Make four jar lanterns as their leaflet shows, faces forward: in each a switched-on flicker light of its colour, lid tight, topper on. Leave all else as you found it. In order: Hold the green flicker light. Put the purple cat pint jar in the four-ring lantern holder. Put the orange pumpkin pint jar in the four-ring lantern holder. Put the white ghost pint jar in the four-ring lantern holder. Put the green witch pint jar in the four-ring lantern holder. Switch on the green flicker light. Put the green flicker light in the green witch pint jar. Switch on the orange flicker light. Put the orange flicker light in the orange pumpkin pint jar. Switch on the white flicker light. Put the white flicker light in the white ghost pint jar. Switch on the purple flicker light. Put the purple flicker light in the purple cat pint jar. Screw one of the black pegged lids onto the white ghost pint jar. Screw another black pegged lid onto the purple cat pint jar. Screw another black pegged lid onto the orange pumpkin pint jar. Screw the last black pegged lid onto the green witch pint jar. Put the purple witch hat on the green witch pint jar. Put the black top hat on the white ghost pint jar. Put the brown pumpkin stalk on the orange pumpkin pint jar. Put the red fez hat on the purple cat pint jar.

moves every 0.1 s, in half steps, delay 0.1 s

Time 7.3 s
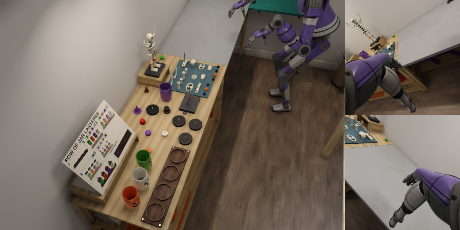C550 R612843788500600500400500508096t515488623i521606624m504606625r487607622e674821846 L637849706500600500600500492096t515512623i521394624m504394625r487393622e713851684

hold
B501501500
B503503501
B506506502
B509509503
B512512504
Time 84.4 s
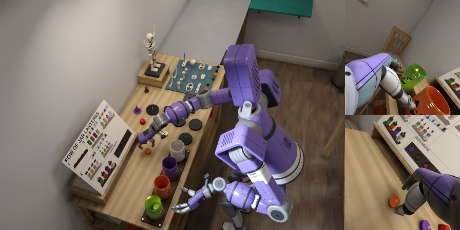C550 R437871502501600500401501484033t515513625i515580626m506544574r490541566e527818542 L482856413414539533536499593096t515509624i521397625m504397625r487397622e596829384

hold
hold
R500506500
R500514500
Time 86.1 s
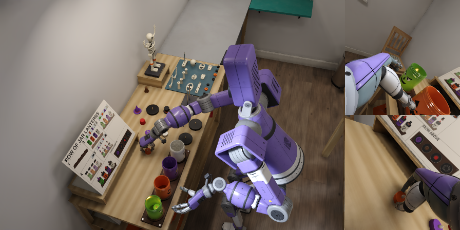C550 R438881502500600500401500484018t515524624i515570626m506544572r490541564e528821539 L482857413414539533536499593096t515509624i521397625m504397625r487397622e596829384

R500494500498500499500m500500497r500500497 L493494508500504506500
R503484499496500500500i505472490m500500497r500500497 L484486519501512513500
R516466493486500499500m500500497r500500497 L468474537500522526500
R530448488474500496500 L455458555500532539500
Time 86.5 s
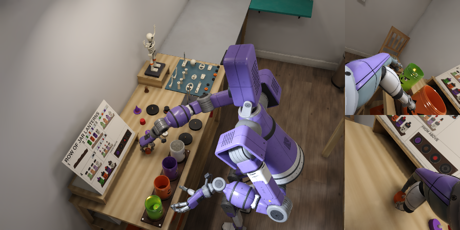C550 R438880502500600499401500484017t515524624i514569625m506544568r490541560e528821540 L481855415414536536539500592096t515509624i521397625m504397625r487397622e596829384

R548430482455500493500m500500497r500501497e535506563 L450448573502540550500
R564418474442500490500 L456446584502544555500e448534505
R576412470430498487500 L477450596501548556500e418518468
R582412466423498487500m500501498r500501499 L498452603501550558500e393504445
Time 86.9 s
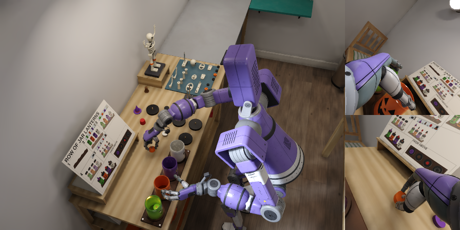C550 R447867497504596471401499484017t515524624i515569625m507544565r490542557e535823551 L472844429419508558559516579096t515509624i521397625m504397625r487397622e589836386

R585412465422498486500 L517456599502546555500e390500452
R584412462422498486500 L523460589502540548500e403502473
R584414462422498486500 L521470566501530537500
R579420464425500488500 L514482542499520523500
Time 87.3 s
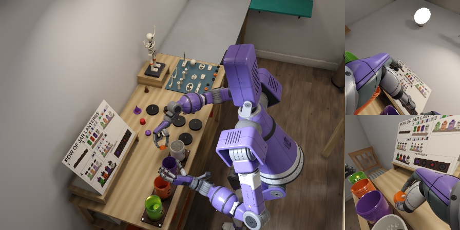C550 R465848488512567427401500484018t515524624i515569625m507545563r490543556e549830560 L474834450444481580570541559096t515509624i521397625m504397625r487397622e568837378

R568434469437500490500 L507492520500512511500
R550450477454500492500
R527470485472498495500
R514486493484498496500
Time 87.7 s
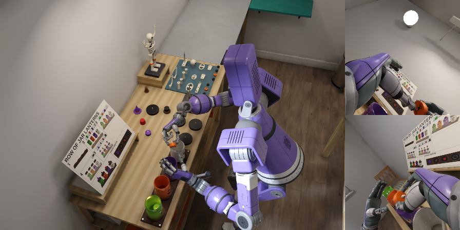C550 R478833481515530406401500484018t515524624i515569625m507545563r490543556e562838559 L476832456454476585570549552096t515509624i521397625m504397625r487397622e562837377

hold
hold
hold
L495500507
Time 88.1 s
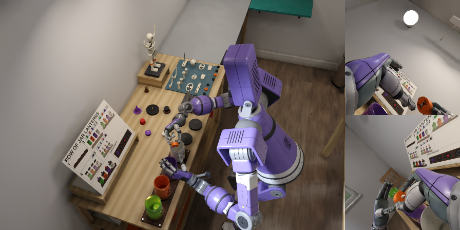C550 R480831480516524404401500483018t515524624i515569625m507545563r490543556e563839558 L476832456454476585571549552096t515509624i521397625m504397625r487397622e562837377

L490498513
L482496525
L477494532
L477492536
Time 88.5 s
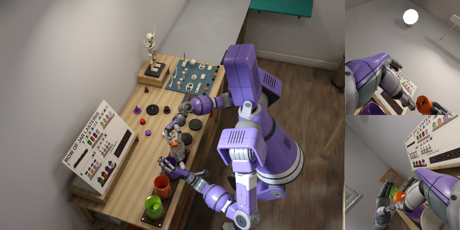C550 R480831480517524404401500483018t515524624i515569625m507545563r490543556e563839558 L474831459454476585571549552096t515509624i521397625m504397625r487397622e561839379

L482492534
L490494524
L497492514
L502490505
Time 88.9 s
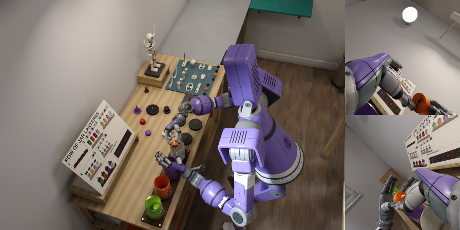C550 R480831481517524404401500483018t515524624i515569625m507545563r490543556e563839558 L470830466454476585571548552096t515509624i521397625m504397625r487397622e558843385

L504488501
L506488500
L507486498
L507488498
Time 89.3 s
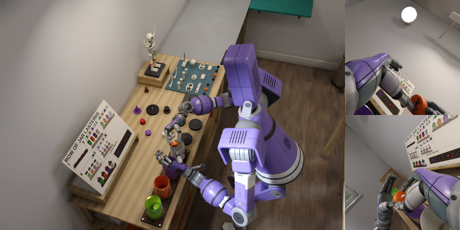C550 R480830481517524404401500483018t516524624i515569625m507545563r490543556e563839558 L471827466454476586571549551096t512510624i521397625m504397625r487397622e559843385

L507492494t504499501
L506502485
L509510478t504499500
L512518468t501500500
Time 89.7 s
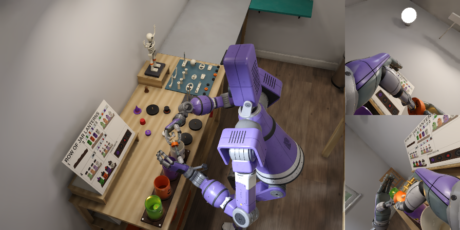C550 R480831481517524404401500483018t515524624i515569625m507545563r490543556e563839558 L473827464454476586571549551096t516509624i521397625m504397625r487397622e560842384

L517524464t499500500
L514522469
L511516477
L505508487
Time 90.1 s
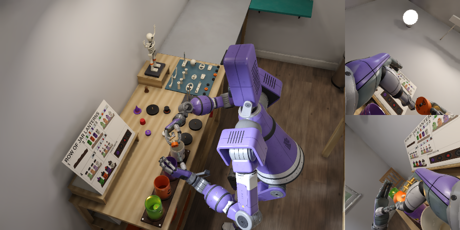C550 R480831480517524404401500483018t515524624i515569625m507545563r490543556e563839558 L476831457454476586571549552096t515509624i521397625m504397625r487397622e562838378

hold
hold
hold
L497492490500494496500
L494484478501488487500
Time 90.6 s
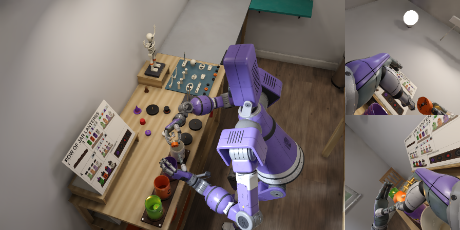C550 R480831480517524404401500483018t515524624i515569625m507545563r490543556e563839558 L476831456454476585571549552096t515509624i521397625m504397625r487397622e562837377

L486474454501478475500
L479472434501470466500
L480484430499468463500e595508544
L483502440499468463500e590522576
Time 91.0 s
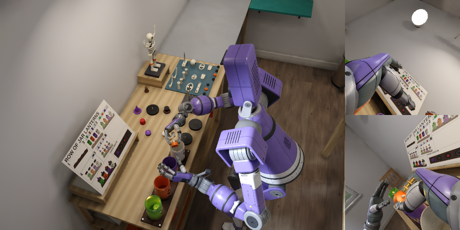C550 R480831480517524404401500483018t515524624i515569625m507545563r490543556e563839558 L473827447439484578569537562096t515509624i521397625m504397625r487397622e574836379

L485512447501468466500e566522573
L487534456500464461500e529512541
L489572468499458452500
L493604486499456448500
